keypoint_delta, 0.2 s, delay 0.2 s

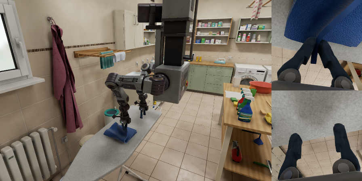R 60 689 1227, 0 100 0, 45 0 89, 54. L -86 686 1017, 0 100 0, 46 0 89, 2. Base. Camera 1664, 0 35 94, 100 1 0

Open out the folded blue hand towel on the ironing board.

R452515417499501501500501500 L471476469499499495503499504 B500500500
